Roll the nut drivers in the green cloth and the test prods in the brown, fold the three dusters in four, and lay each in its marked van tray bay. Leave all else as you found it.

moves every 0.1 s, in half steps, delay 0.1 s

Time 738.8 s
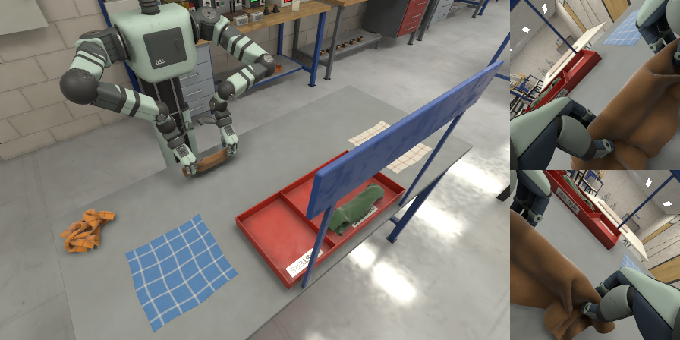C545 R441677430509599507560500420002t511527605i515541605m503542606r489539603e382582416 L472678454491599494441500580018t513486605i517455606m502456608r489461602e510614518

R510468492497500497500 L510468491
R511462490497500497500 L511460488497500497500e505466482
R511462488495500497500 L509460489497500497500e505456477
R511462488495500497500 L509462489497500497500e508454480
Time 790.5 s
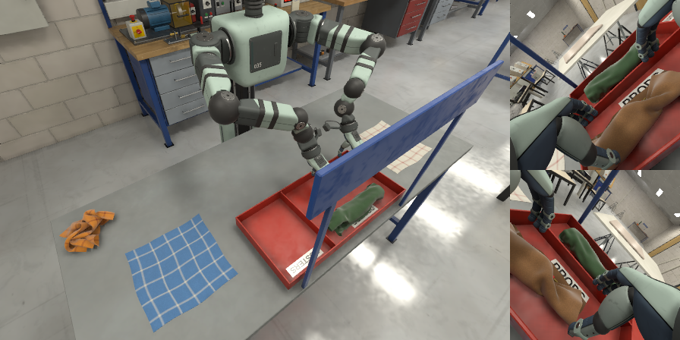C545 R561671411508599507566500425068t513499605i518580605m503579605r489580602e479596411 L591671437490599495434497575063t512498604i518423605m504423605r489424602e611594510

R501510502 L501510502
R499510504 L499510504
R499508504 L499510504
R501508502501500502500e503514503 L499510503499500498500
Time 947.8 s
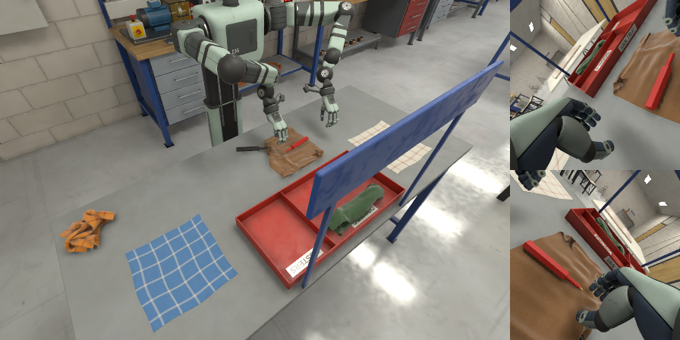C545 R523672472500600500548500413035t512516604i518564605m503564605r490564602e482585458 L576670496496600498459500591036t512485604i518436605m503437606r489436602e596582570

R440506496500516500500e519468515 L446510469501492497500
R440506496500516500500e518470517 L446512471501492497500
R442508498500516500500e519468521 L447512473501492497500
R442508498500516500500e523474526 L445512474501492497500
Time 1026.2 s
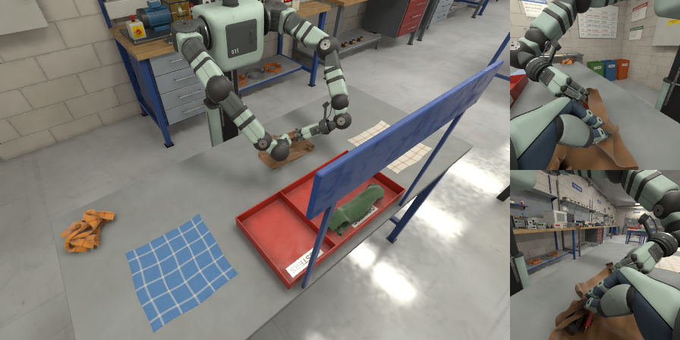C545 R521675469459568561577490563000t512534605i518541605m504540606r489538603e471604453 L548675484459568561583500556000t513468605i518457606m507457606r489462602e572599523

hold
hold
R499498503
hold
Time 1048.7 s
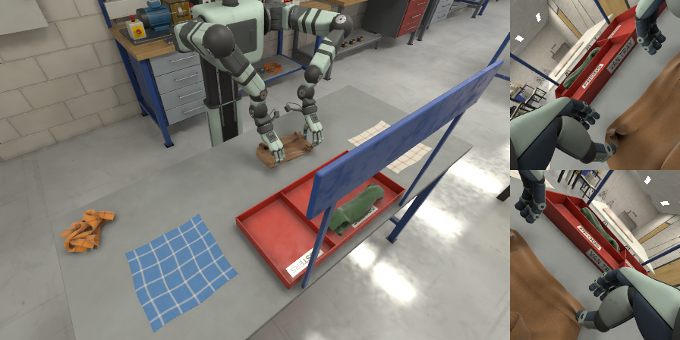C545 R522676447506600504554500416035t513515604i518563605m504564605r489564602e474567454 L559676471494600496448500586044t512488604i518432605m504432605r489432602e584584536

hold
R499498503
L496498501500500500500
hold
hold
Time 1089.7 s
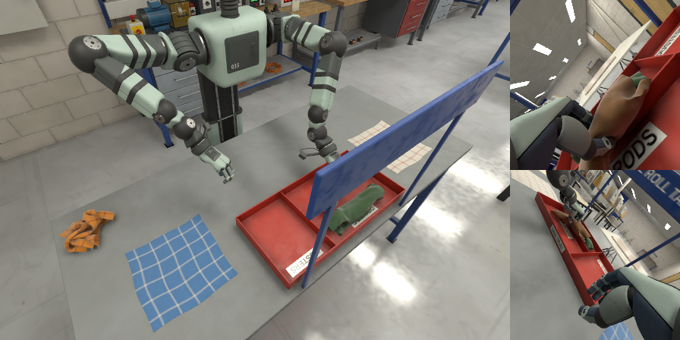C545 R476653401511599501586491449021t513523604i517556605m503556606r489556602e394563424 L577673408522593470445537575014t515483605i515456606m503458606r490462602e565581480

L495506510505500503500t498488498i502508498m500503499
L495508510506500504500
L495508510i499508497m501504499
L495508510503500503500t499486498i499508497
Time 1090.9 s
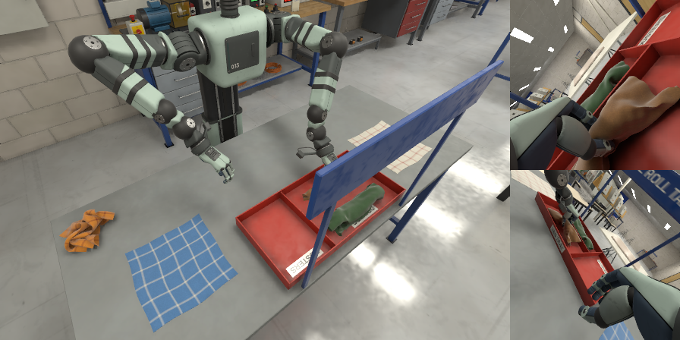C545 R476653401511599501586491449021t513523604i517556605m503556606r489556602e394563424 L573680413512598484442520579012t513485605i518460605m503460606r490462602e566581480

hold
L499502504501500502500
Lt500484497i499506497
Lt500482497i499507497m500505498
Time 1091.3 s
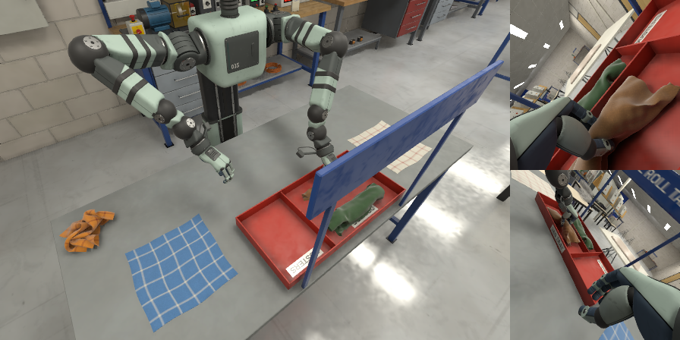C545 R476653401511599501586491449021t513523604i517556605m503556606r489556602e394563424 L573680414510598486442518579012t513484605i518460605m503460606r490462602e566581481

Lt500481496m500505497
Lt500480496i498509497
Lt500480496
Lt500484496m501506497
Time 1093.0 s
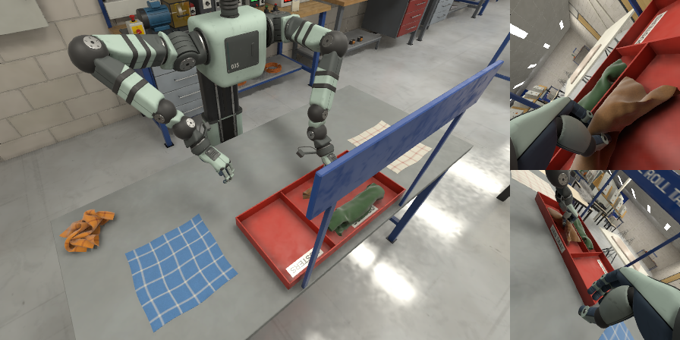C545 R476653401511599501586491449021t513523604i517556605m503556606r489556602e394563424 L573680414510598486442518579000t514476605i518463604m502462605r490462602e566581481

hold
hold
hold
hold
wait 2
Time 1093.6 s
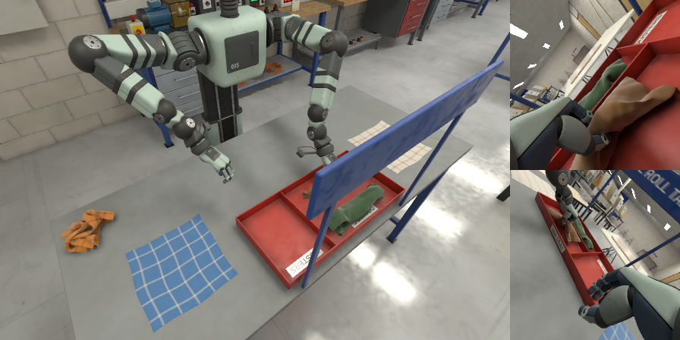C545 R476653401511599501586491449021t513523604i517556605m503556606r489556602e394563424 L573680414510598486442518579000t514476605i518463604m503463604r490462602e566581481

hold
hold
hold
hold
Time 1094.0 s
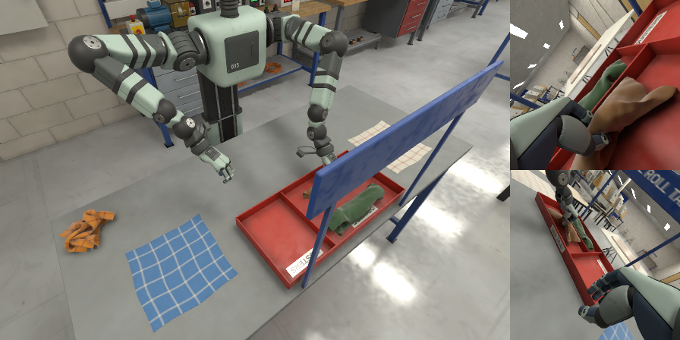C545 R476653401511599501586491449021t513523604i517556605m503556606r489556602e394563424 L573680414510598485442518579000t514476605i518463604m503463604r490462602e566581481

hold
hold
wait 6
L500504506503502501500
L497506509508502504500
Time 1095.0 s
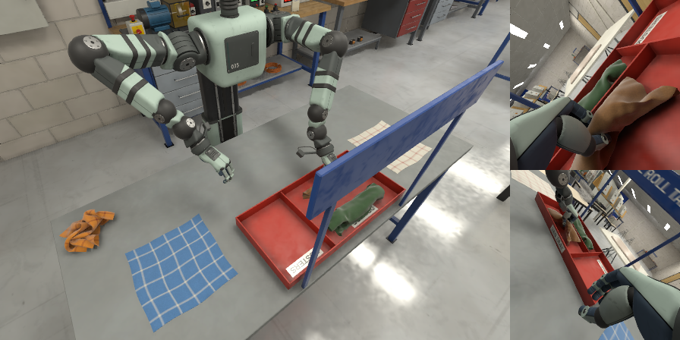C545 R476653401511599501586491449021t513523604i517556605m503556606r489556602e394563424 L572680414510598486442518579000t514476605i518463604m503463604r490462602e566581481

L495506512508502506500
L496506514508502506500
L496506514508502506500
L494508515510502505500
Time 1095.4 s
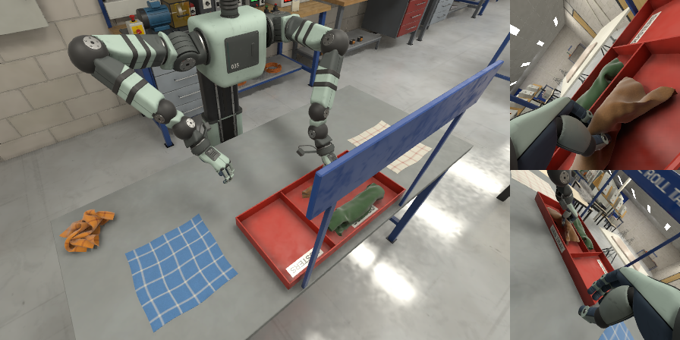C545 R476653401511599501586491449021t513523604i517556605m503556606r489556602e394563424 L572680416507599491443511581000t514476605i518463604m503463604r490462602e567579481

L495510512508502506500
L501498502500500500500
L502498499500500500500
L500500500500500500500
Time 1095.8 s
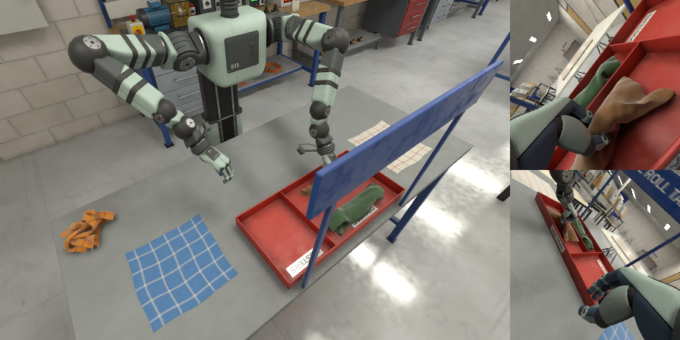C545 R476653401511599501586491449021t513523604i517556605m503556606r489556602e394563424 L571680416505600494443508582000t514475605i518463604m503463604r490462602e567579481

hold
hold
hold
hold
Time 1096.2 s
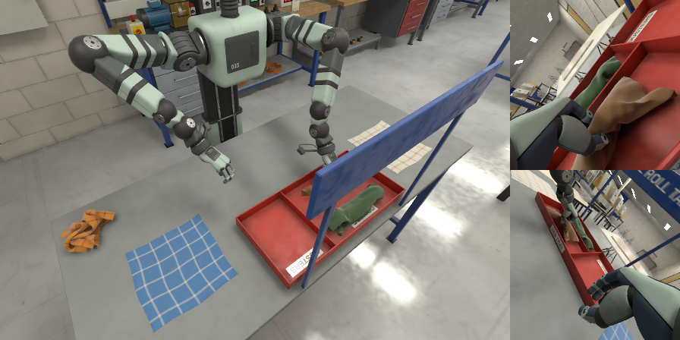C545 R476653401511599501586491449021t513523604i517556605m503556606r489556602e394563424 L571680416505600494443508582000t514475605i518463604m503463604r490462602e567579481

hold
L500500506503500501500t500487496i499505497m501502499
L497500509t499495498i500495501m500492501r499493501
Lt499509500i501477503m499476503r498479502
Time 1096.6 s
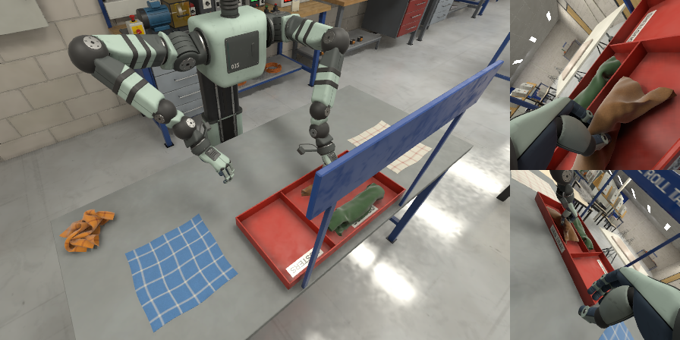C545 R476653401511599501586491449021t513523604i517556605m503556606r489556602e394563424 L571680417504600495443507582000t514474604i517461604m503462604r490461602e567578481

Lt499518500i501470502m499467501r499468500
Lt499519500i500470500m501473500
Lt499512500i499481498m501486498r501486498
Li499493499m501494499r501494499
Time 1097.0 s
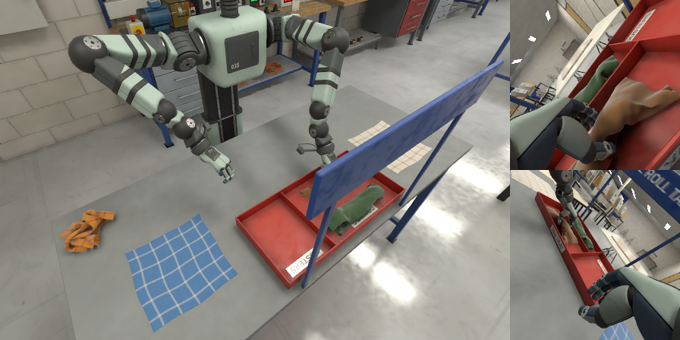C545 R476653401511599501586491449021t513523604i517556605m503556606r489556602e394563424 L571680417504600495443507582049t513491604i518429605m503430606r489431603e567578481

hold
hold
hold
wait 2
L501490502
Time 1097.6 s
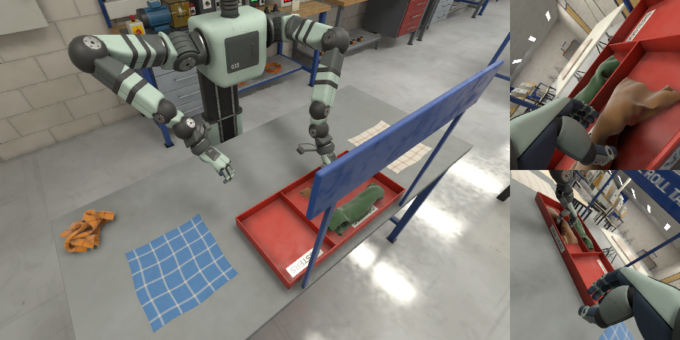C545 R476653401511599501586491449021t513523604i517556605m503556606r489556602e394563424 L571680417504600495443507582053t512493604i517428605m503428605r489428602e567578481

L501480504
L501474504
L499474504
L501476504
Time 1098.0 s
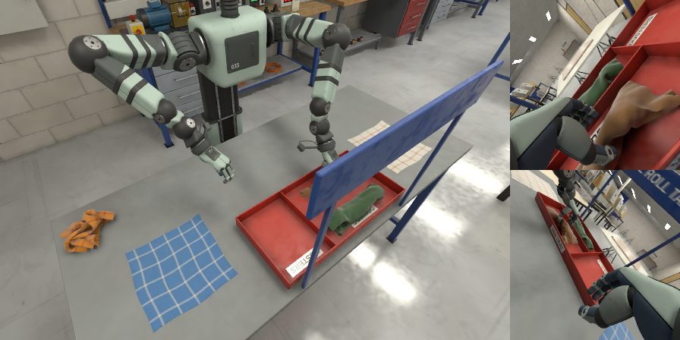C545 R476653401511599501586491449021t513523604i517556605m503556606r489556602e394563424 L571676417504600495443507582053t512493604i517428605m503428605r489428602e567576482

L503476503
L504476505
L506476504
L504476505
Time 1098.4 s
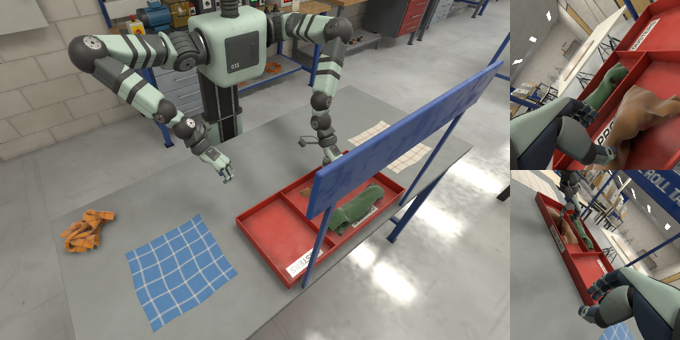C545 R476653401511599501586491449021t513523604i517556605m503556606r489556602e394563424 L571671417504600495443507582053t512493604i517428605m503428605r489428602e568571483

L504476507
L509472516
L514468525
L519464527
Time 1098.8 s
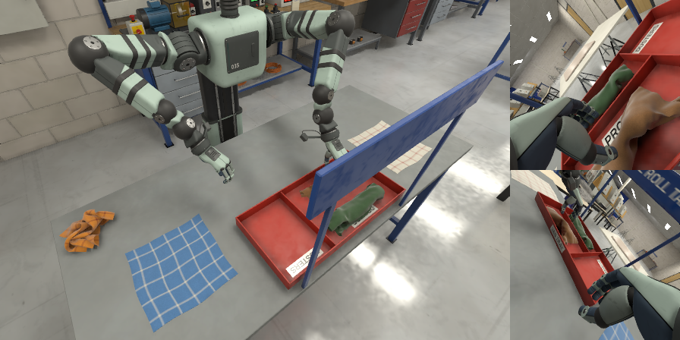C545 R476653401511599501586491449021t513523604i517556605m503556606r489556602e394563424 L573664420504600495443507582053t512493604i517428605m503428605r489428602e570565487

L519466525
L512478517
hold
hold
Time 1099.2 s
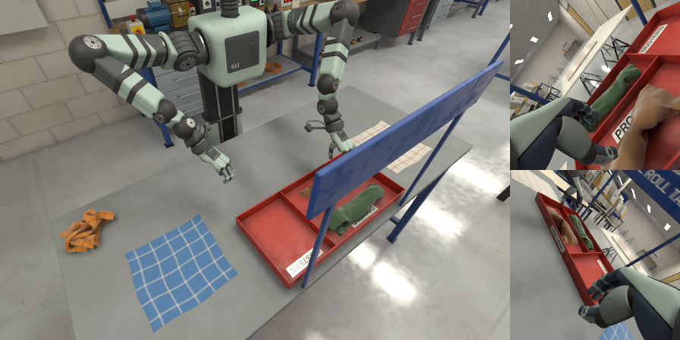C545 R476653401511599501586491449021t513523604i517556605m503556606r489556602e394563424 L576660423504600495443507582053t512493604i517428605m503428605r489428602e572561490

hold
R528502495497488499500t500498500i500502500m500502499r500503500 L509500501498514501500
R559506487496478499500t500495500i500505500m500505499r500506500 L518500503498528501500
R575508484496474499500t500491500i500509500m500509500r500509500 L526500502498534501500
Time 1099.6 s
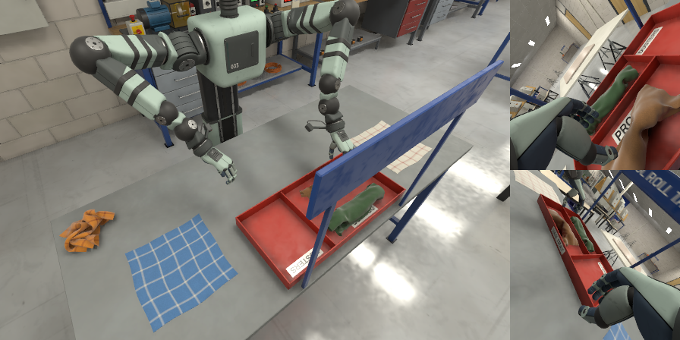C545 R479654400512599501588490454022t513522604i517557605m503557605r489557602e397563422 L576660423504600494449507586053t512493604i517428605m503428605r489428602e573561491

R575508484496472499500t500489500i500511500m500511500r500511500 L527500500498534501500
R570506483495472497500t500488500i500511500m500511500r500511500 L523498499497534499500
R568506484495474497500t500488500i500511500m500511500r500511500 L519498500497534499500
R567506485495474497500t500488500i500511500m500511500r500511500 L520498502498534501500
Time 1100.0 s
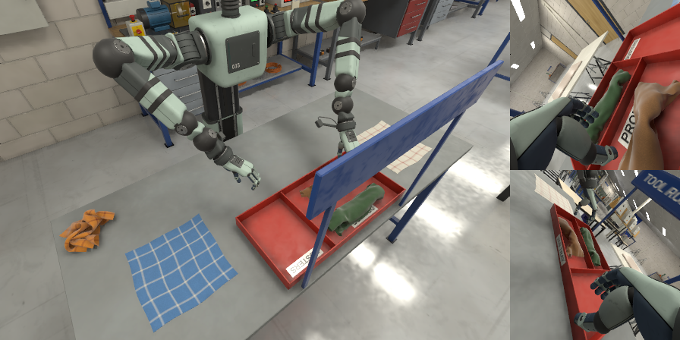C545 R496656396512599500596488474047t513510604i517569605m503569605r489570602e414562414 L582660422502600493472508596053t512493604i517428605m503428605r489428602e579561497

R568508484497474497500t500490500i500510500m500510500r500510500 L521500501498532501500
R570508483497474499500 L521502501498532501500
R570508483496474499500 L521502500498532501500
R565508487497476497500 L525500498498532501500
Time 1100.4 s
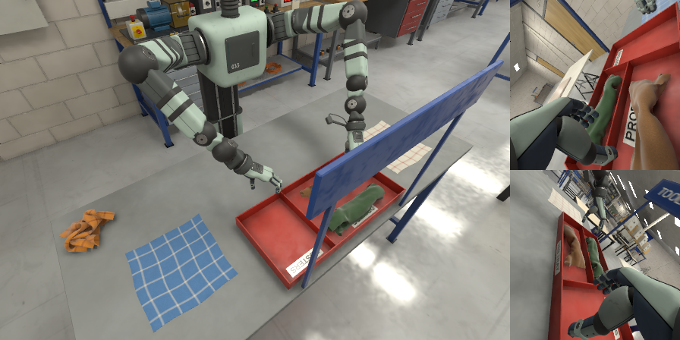C545 R511658392513599500599487494069t513498604i517580605m503580605r489581602e430564410 L586661422500600491497509600053t512493604i517428605m503428605r489428602e582564500

R560508491499478496500 L525502498498532501500
R556508492501478496500 L522500497496532501500
R556510492501480496500 L525502498496532501500
R556510492501480496500 L527502498496532499500
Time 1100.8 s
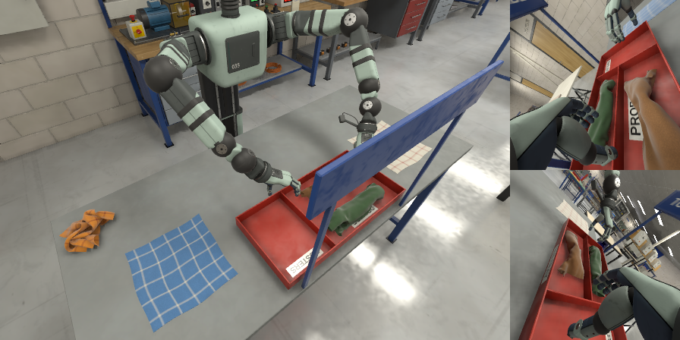C545 R526661389516599503598484513070t512498604i517581605m503581605r489581602e447572408 L592661421496599490524511596053t512493604i517428605m503428605r489428602e585571501

R556510492501480496500 L524502496496532501500
R556510490499480496500 L524502496498532501500
R558510490499478496500 L524502496498532501500
R558508492501478496500 L522500497496532501500
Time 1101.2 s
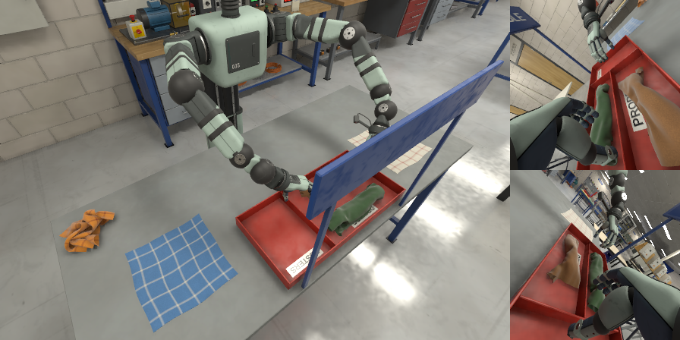C545 R539663387518598506594482528070t513498604i517581605m503581605r489581602e459582410 L598662420493599489547513587053t512493604i517428605m503428605r489428602e585582499

R553508493501482496500 L521502500496528501500
R530504496499490496500 L511500503498516501500
R507500502499496498500
L495494504
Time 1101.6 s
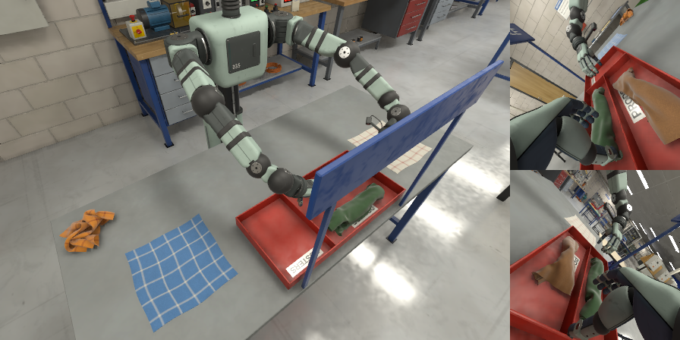C545 R548665385519598508591480537070t512498604i517581605m503581605r489581602e467592413 L602663419491599489558515580053t512493604i517428605m503428605r489428602e583594497

L493496504499500498500
R496498501
hold
hold
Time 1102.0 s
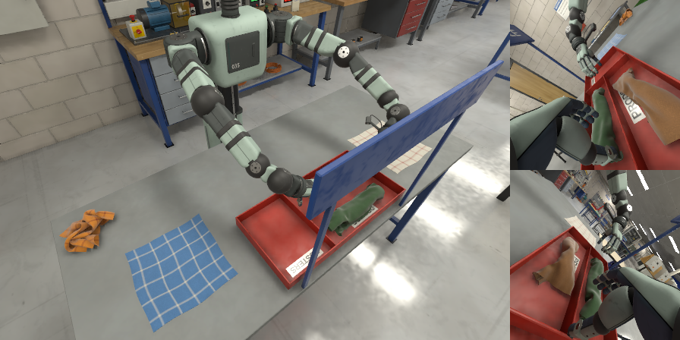C545 R547665386519598508591479537070t513498604i517581605m503581605r489581602e467593413 L602662419492599488559514580053t512493604i517428605m503428605r489428602e583594497

hold
hold
R495496504 L494496506
R495494504 L492494507
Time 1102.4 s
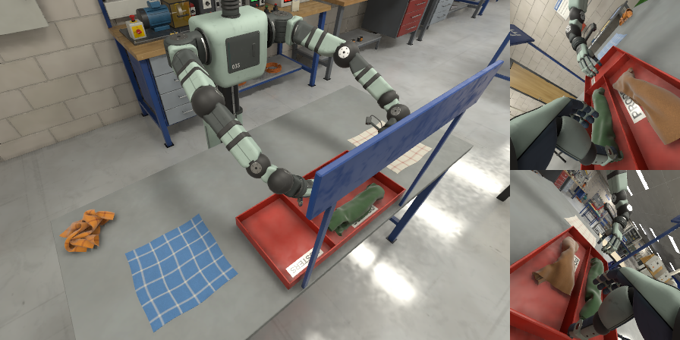C545 R547665386519598508591480537070t513498604i517581605m503581605r489581602e468593414 L602663419492599488558514580053t512493604i517428605m503428605r489428602e583594497

hold
hold
L495498504
hold
R497498505500504500500t500498500i500502500m500502500r500502500 L496496506
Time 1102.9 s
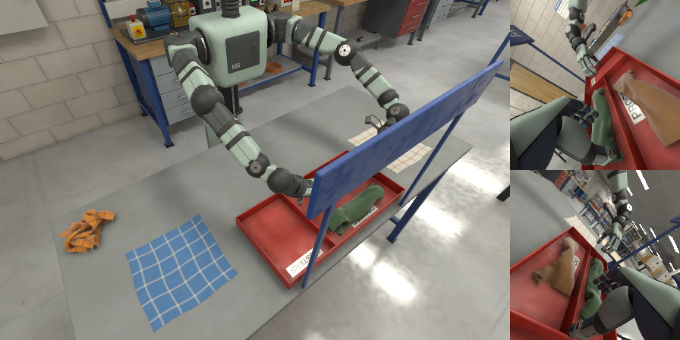C545 R547664386519598508591480537070t513498604i517581605m503581605r489581602e467592413 L601662419492599488558514580053t512493604i517428605m503428605r489428602e583593497

R497498509501514502500t500495500i500505500m500505500r500505500 L495494518502492499500
R495498512499526503500i500504500 L497492530502486499500
R497498516499532503500 L497488535502484499500
R497500516499532504500 L497490537502484499500
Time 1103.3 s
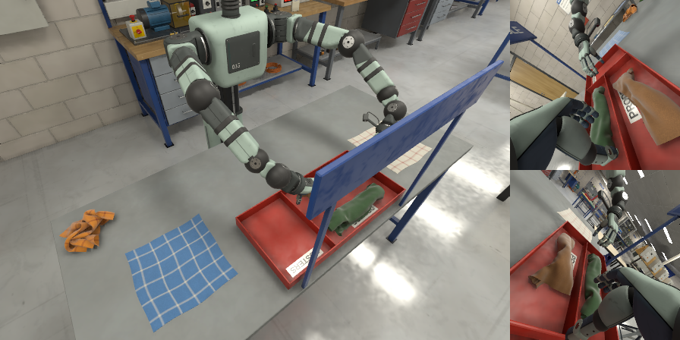C545 R547665387518598505595481524080t512493604i518585605m503585605r489586602e465587412 L601661423493599489553513584053t512493604i517428605m503428605r489428602e586586500

R496500514499530504500 L499490536502484499500
R496500514501530504500 L500492534502484499500
R498500513501532504500e493488498 L498492534502484499500e508466525
R498500513499532504500 L498492534504484499500e509470527
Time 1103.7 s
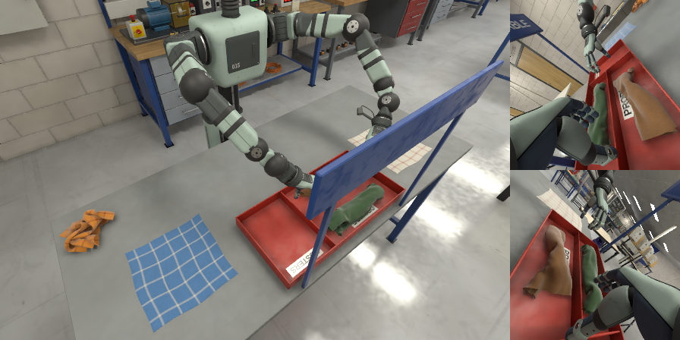C545 R547665390516599502599484501080t512493604i518585605m503586605r489586602e463580411 L601660431494599489542512590053t512493604i517428605m503428605r489428602e588575505

R499500515499530503500 L498490534503484497500e506470523
R499500515499530503500 L500490534501484497500
R498500513499532504500 L500490534502482499500
R498498513499532504500 L500492532502484499500
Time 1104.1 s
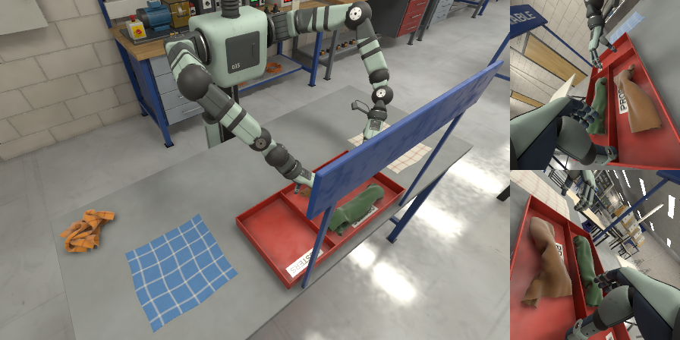C545 R547665393513599497596487474080t512493604i518585605m503586605r489586602e462576411 L602658439497599490529510595053t512493604i517428605m503428605r489428602e590565513

R498500513501530504500 L500492534502484499500
R500500513501530504500 L498492534502484499500
R500502513501532504500 L494492533502484499500
R498506513501532502500 L487492532501484502500
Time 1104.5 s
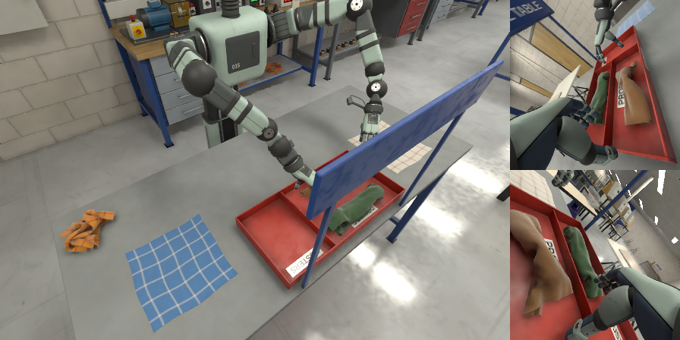C545 R547666395509599496589490455080t512493604i518585605m503586605r489586602e465575413 L602657445498600491518509598053t512493604i517428605m503428605r489428602e590561517

R498508513503530501500 L485492530501484502500
R499506511503530503500 L485494532501484502500
R499506509503532503500 L485494532501484502500
R497506511503532503500 L485494532501484504500
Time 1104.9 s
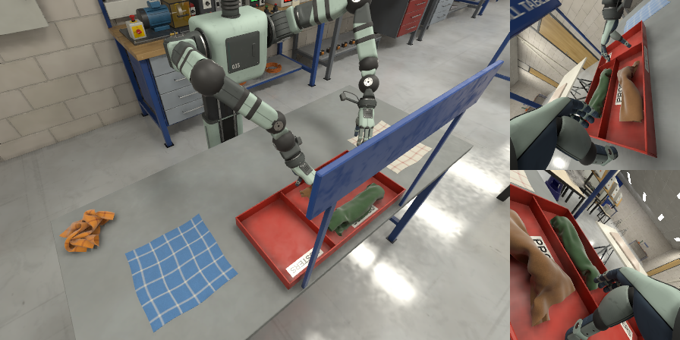C545 R547668398506600496574493433080t512493604i518585605m503586605r489586602e471576415 L599656453498600491504509600053t512493604i517428605m503428605r489428602e590556524

R497506511503530503500 L485492530499484504500
R499506511501530502500 L485492532499484503500
R499508511501532502500 L485492532501484502500
R497508511503532503500 L485494532501484502500
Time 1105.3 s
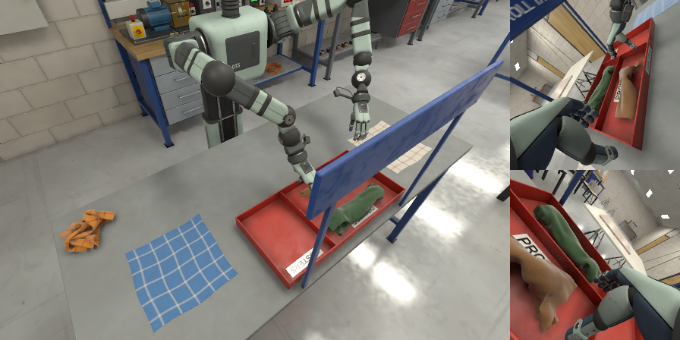C545 R547669399504600497558495419080t512493604i518585605m503586605r489586602e476578418 L596655458496599490493509599053t512493604i517428605m503428605r489428602e590554529

R497506511503532503500 L485494530501484502500
R497506511503532503500 L485494530501484502500
R499506511503530501500 L485492532501484502500
R499506511503528501500 L486492528501486502500
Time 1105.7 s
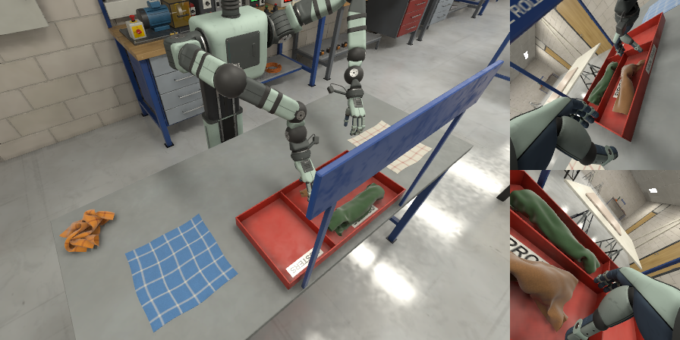C545 R547671402501600499537499407080t512493604i518585605m503586605r489586602e483582423 L594654465496599490481509598053t512493604i517428605m503428605r489428602e590551534

L490496516501492502500
R496500501501506502500 L496498506
R496500499
hold
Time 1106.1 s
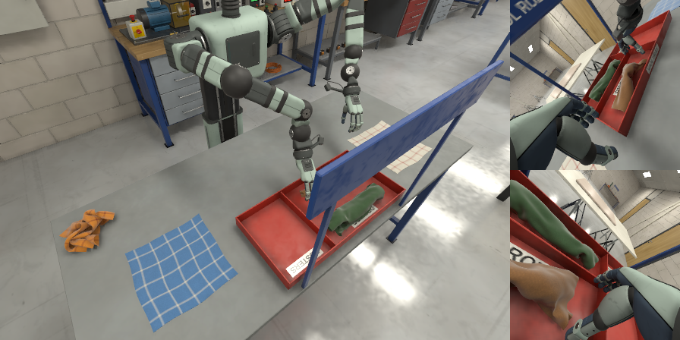C545 R547672403500600500527500404080t512493604i518585605m503586605r489586602e487584426 L592653468495599490476508597053t512493604i517428605m503428605r489428602e590550537

R496498501
hold
R497498499 L500500500
hold
R497500499
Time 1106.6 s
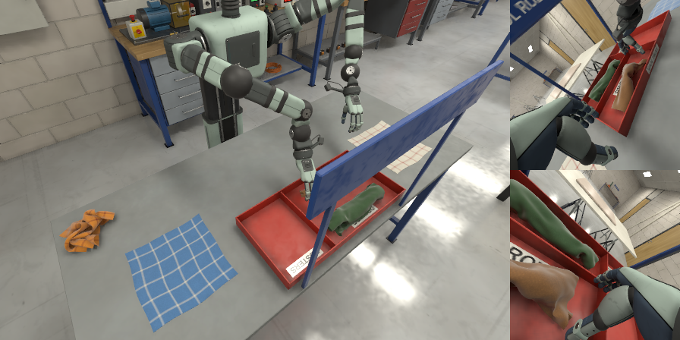C545 R547672403500600500527500404080t512493604i518585605m503586605r489586602e487584426 L593653468495599490476508597053t512493604i517428605m503428605r489428602e590550537

hold
hold
hold
R496500501
R496504501e497514499 L498498501
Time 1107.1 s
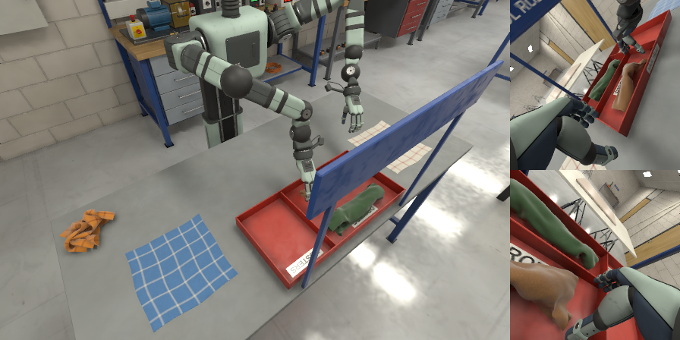C545 R547672403500600500527500404080t512493604i518585605m503586605r489586602e487584426 L593653468495599490476508597053t512493604i517428605m503428605r489428602e590550537

R496510499e498516494
R495510497499500498500
R496510499
R496510501
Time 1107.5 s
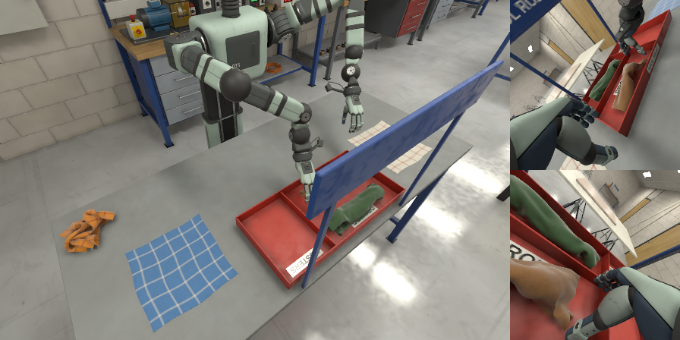C545 R547675402500600500527500404080t512493604i518585605m503586605r489586602e486587425 L593653468495599490476508597053t512493604i517428605m503428605r489428602e590550537

R496510501
R496508499
R496508499500498500500
R494510500
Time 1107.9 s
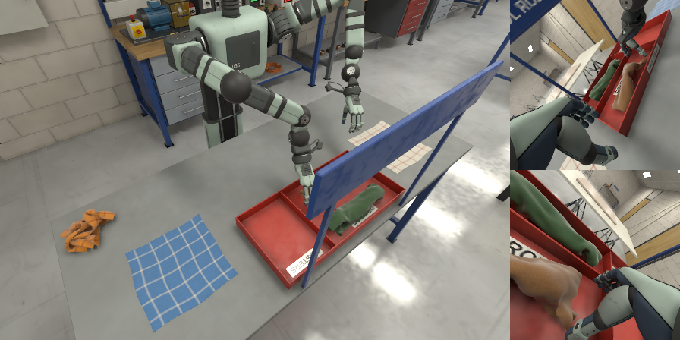C545 R547677402500600500527500404080t512493604i518585605m503586605r489586602e487588426 L593653468495599490476508597053t512493604i517428605m503428605r489428602e590550537

R494510500
R496510499
R496510499
R496510499
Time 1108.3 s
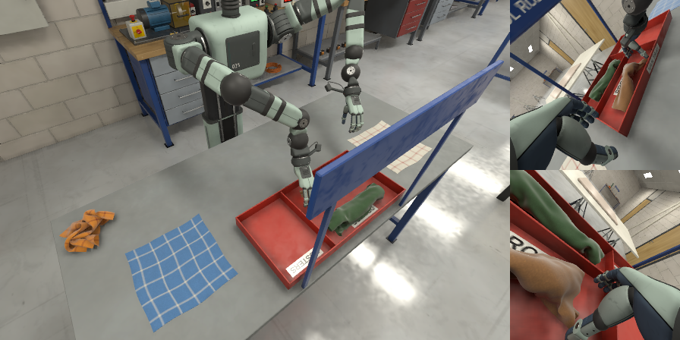C545 R546679402500600500528500404080t512493604i518585605m503586605r489586602e486589426 L593653468495599490476508597053t512493604i517428605m503428605r489428602e590550537

R496508501
R496508501
R496510501
R496510501
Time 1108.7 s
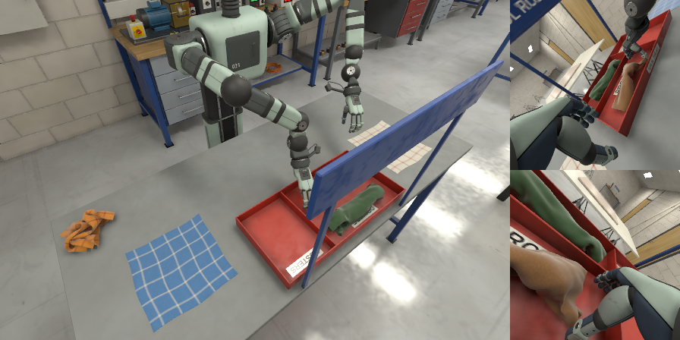C545 R546682402500600500528500404080t512493604i518585605m503586605r489586602e487591426 L593653468495599490476508597053t512493604i517428605m503428605r489428602e590550537

R496510501
hold
R498500501
hold
